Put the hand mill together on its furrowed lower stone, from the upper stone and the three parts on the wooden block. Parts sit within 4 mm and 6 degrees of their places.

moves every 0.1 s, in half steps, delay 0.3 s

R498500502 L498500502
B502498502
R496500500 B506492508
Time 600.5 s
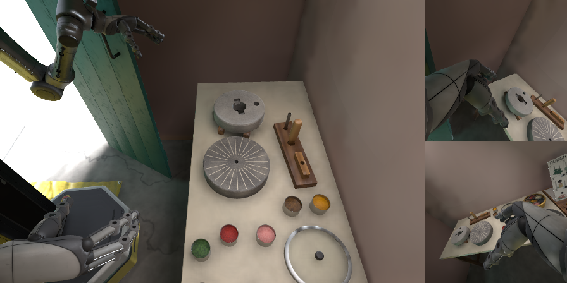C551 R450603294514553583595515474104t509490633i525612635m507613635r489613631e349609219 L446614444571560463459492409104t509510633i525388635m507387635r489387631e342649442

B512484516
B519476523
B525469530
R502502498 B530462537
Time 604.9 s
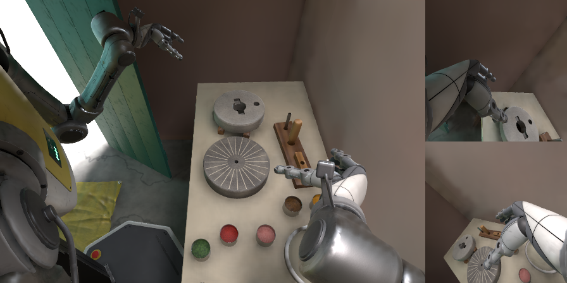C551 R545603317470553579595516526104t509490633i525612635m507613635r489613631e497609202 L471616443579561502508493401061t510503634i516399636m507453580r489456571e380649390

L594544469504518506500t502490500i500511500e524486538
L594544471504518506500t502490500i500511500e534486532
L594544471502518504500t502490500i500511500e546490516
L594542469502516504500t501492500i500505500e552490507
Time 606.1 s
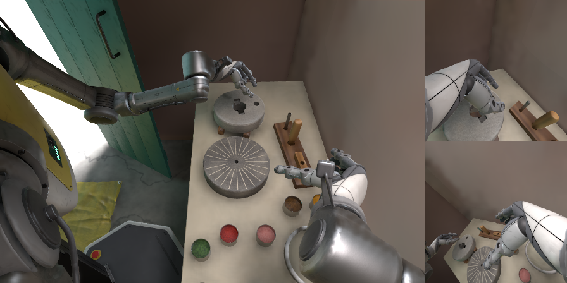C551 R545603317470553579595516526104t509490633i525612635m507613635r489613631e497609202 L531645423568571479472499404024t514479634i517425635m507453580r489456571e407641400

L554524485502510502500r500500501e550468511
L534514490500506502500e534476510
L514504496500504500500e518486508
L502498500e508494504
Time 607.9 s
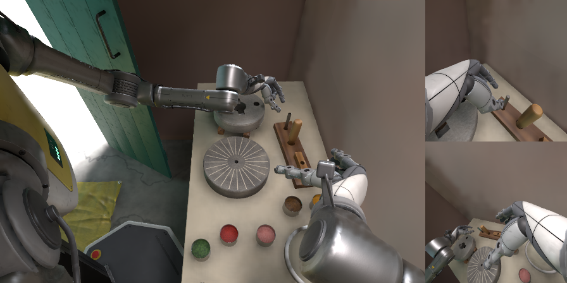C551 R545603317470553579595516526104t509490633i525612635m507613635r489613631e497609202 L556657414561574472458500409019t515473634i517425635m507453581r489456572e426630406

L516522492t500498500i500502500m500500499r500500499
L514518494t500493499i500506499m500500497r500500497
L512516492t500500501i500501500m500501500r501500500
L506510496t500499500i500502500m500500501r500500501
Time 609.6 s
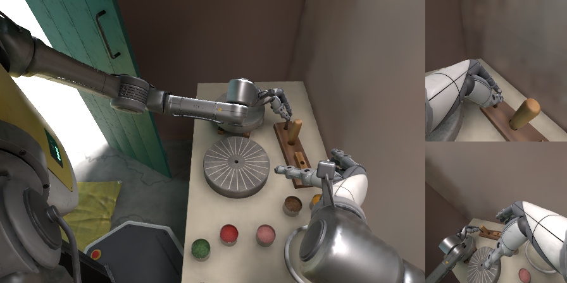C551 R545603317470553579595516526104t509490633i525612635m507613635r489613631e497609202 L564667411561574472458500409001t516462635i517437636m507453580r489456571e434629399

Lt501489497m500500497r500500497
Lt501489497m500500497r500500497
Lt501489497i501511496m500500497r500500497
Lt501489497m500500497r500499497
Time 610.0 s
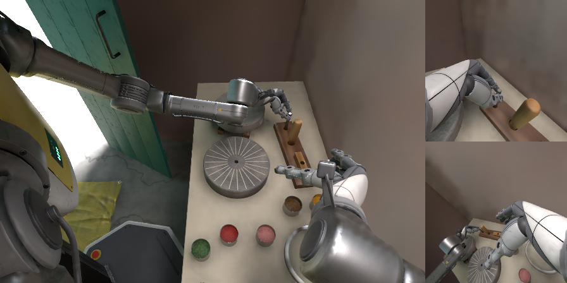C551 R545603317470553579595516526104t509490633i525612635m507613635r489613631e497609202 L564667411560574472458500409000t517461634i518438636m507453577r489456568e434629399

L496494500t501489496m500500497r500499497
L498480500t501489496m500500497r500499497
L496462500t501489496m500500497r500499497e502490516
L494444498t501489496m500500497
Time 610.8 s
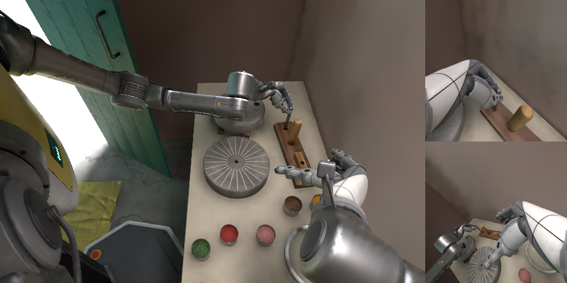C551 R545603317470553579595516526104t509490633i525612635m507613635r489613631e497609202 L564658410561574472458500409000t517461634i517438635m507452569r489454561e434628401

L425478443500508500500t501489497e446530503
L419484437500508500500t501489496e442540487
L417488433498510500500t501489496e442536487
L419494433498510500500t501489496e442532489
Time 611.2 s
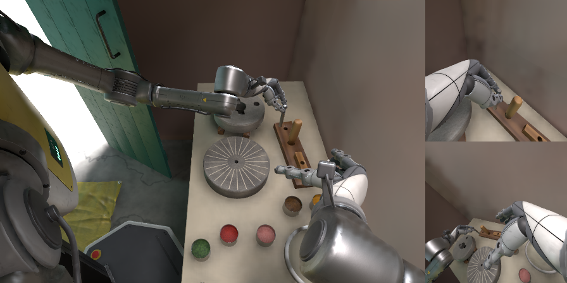C551 R545603317470553579595516526104t509490633i525612635m507613635r489613631e497609202 L553650402560574470455501411000t517461634i517438635m507451568r489454560e427629407

L419502435500510500500t501489497e442530487
L417512435500508500500t501489497e438530485
L419520435498508500500t501489497e438528481
L427522441498508500500t501489496e442524481
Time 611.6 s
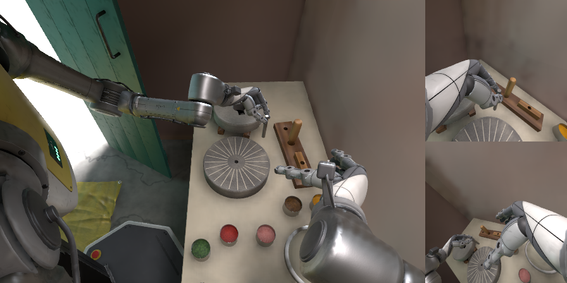C551 R545603317470553579595516526104t509490633i525612635m507613635r489613631e497609202 L537648388559574466450501414000t517461634i517438635m507451568r489454560e414637405

L435520447500508500500t501489496e448520481
L450514459500506500500t501489496e460514486
L466510472498506500500t501489497e474508490
L482506486t501489497e488502496
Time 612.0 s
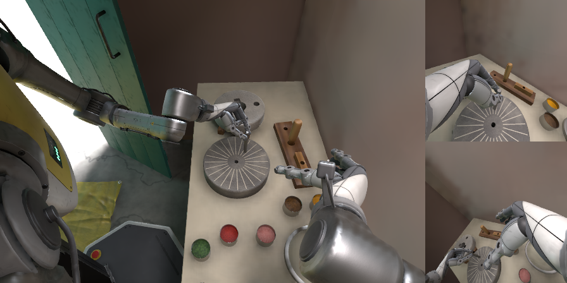C551 R545603317470553579595516526104t509490633i525612635m507613635r489613631e497609202 L521652375557574463445501416000t517461634i517438635m507451568r489454560e400643401

Lt500489497
Lt501489496
Lt501489496
Lt500489496
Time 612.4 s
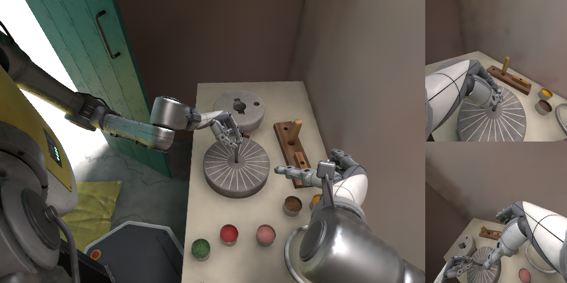C551 R545603317470553579595516526104t509490633i525612635m507613635r489613631e497609202 L515654370556573461443500418000t517461634i517438635m507451568r489454560e393645398

L498502502502500500500t500489497
L498506502504500500500t500489497
L498506500t500489497
L498508500t500489496
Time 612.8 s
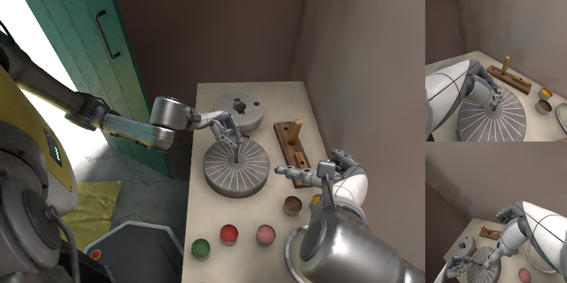C551 R545603317470553579595516526104t509490633i525612635m507613635r489613631e497609202 L515654370556574461443500418000t517461634i517438635m507451568r489454560e393645398

L498510500t500489496
L498512500t500489496
L498516500t500489497
L498520500t500489497
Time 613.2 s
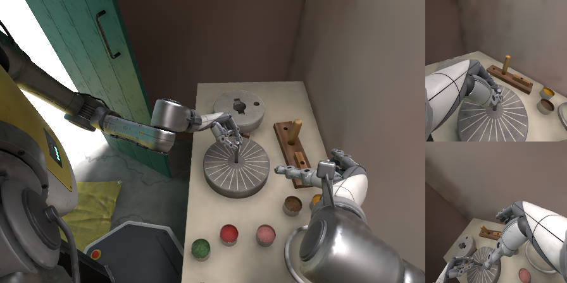C551 R545603317470553579595516526104t509490633i525612635m507613635r489613631e497609202 L515656370555574462443501418000t517461634i517438635m507451568r489454560e393645398

L496520502t500489497
L496518502t500489496
L496514500t500489496
L498510500t500489496
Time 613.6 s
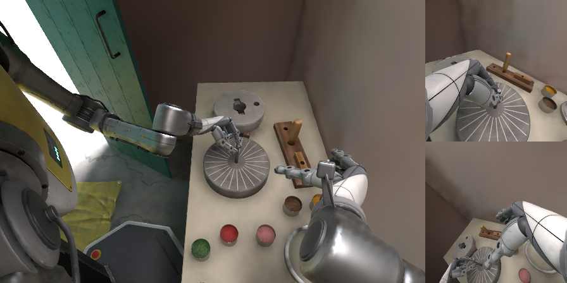C551 R545603317470553579595516526104t509490633i525612635m507613635r489613631e497609202 L515660370555574462443501418000t517461634i517438635m507451568r489454560e392646397

L498506500t500489497
L498504500t500489497e504498506
Lt500489497
Lt500489496
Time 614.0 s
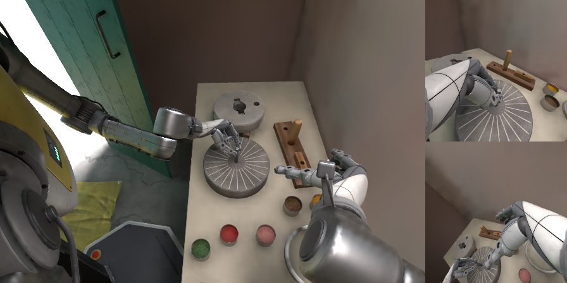C551 R545603317470553579595516526104t509490633i525612635m507613635r489613631e497609202 L515663370555574462443501418000t517461634i517438635m507451568r489454560e390647396

Lt500489496
Lt500489496
Lt500492498i501508498
Lt500497499i501503499
Lt500501500i500499500
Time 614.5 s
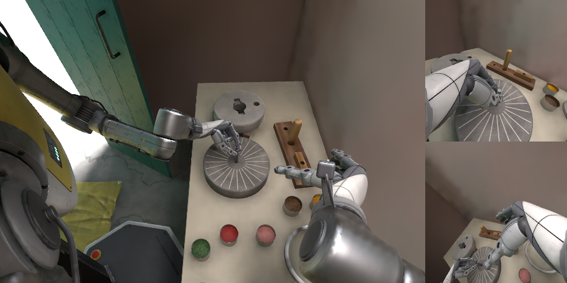C551 R545603317470553579595516526104t509490633i525612635m507613635r489613631e497609202 L515664370556574462443501418000t517461634i517438635m507451568r489454560e391646397

hold
Lt500501500
Li500499500
Lt499503500i499497500
Lt499507500i499492500m500501503r500501503
Lt499508500i499491500m500500505r500501506
Lm500501508r500501507
Li500497500m500501507r500501506
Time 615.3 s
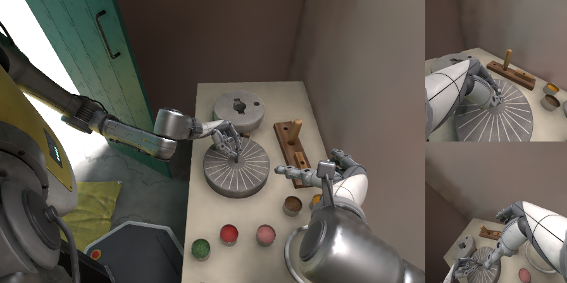C551 R545603317470553579595516526104t509490633i525612635m507613635r489613631e497609202 L515664370555574462443501418004t516464634i517436636m507451568r489454560e391646397

Lm500499504r500501505
R496500504 L496496502t500501500m500500502r500501504
R496508518500498498500 L488484508t500503500i500497500m500500502
R494520534500496498500 L478470514t500502500i500498500m499501503r500501501
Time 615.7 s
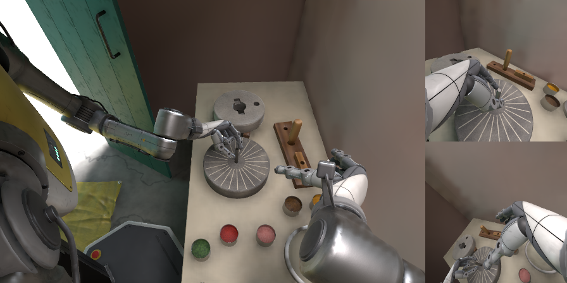C551 R545603317470553579595516526104t509490633i525612635m507613635r489613631e497609202 L515664370555574462443501418015t515471634i516427636m507453576r489455568e391646397

R493534556498496498500 L468458520t499505500i499495500
R491546574498494496500 L466448520t499507500i500493500m500500502
R491552586498492496500 L476452516t499510500i500491500m500500501e496490524
R489556588498492496500 L488462506t498511500i500489500e508490518
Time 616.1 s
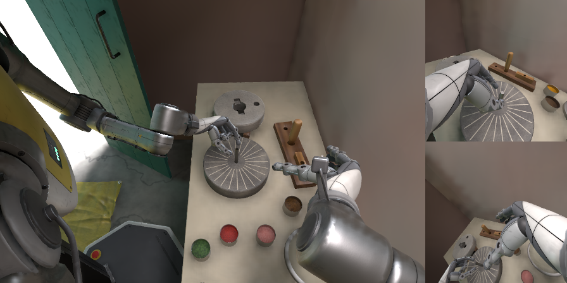C551 R545606322469554578595515528104t509490633i525612635m507613635r489613631e498611204 L512660372556574463443501418018t515473634i517425636m507453579r489456571e389646398

R489556590498492494500 L494478502t498511500i500489500
R489556590498492494500e515542580 L496490500t498511500i500489500
R489556590496492496500e513540582 Lt498511500i500489500
R489558592496492496500 L498498500500500500500t498511500i500489500
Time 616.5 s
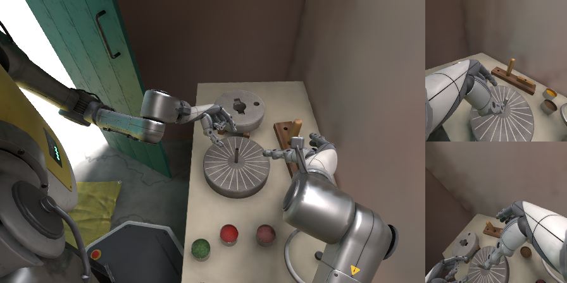C551 R543618340466556576593513533104t509490633i525612635m507613635r489613631e504618217 L508651375556574462443501418035t513485634i516414636m507453580r489457571e387644402

R491558592498492494500 Lt498511500i500489500
R491558592498494494500 Lt498511499i500489499
R489558590498494494500 Lt498510499i500491499
R489558590498492494500e501522584 Li500494499
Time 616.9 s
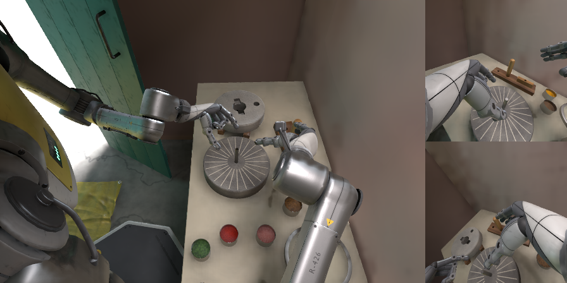C551 R541631360462558572591511539104t509490633i525612635m507613635r489613631e507626234 L508650375555574463443501418056t511498634i516399636m507453580r489457571e388644403

R491558590498492496500e499518586
R491558592498492496500e501512588
R491558592498494494500
R491556590498494494500
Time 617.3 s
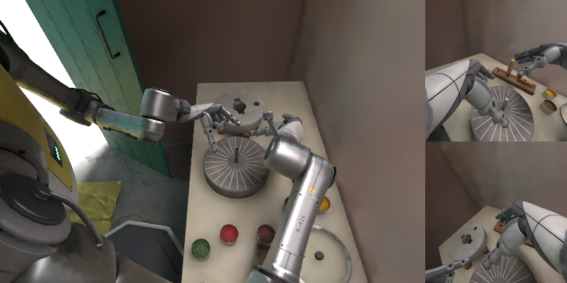C551 R540644379460560569589508545104t509490633i525612635m507613635r489613631e508631250 L508650375555574463443501418073t509510633i516388634m507453580r489457571e388644403

R491552584498494496500
R493548574498494496500
R495536556
R496524536500498496500
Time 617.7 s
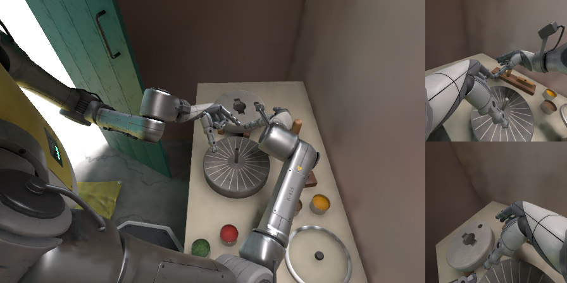C551 R538656399457563565586507550104t509490633i525612635m507613635r489613631e509632269 L508650375555574463443501418074t509510633i516388634m507453580r489457571e388644403

R498512516e492502524
hold
R498498500
hold
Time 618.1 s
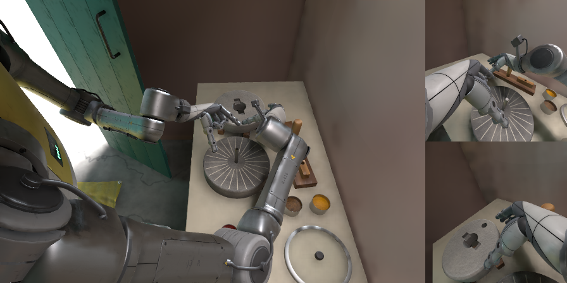C551 R537663409456564563585506553104t509490633i525612635m507613635r489613631e509631281 L508650375555574463443501418074t509510633i516388634m507453580r489457571e388644403

hold
hold
R498496498
hold
hold
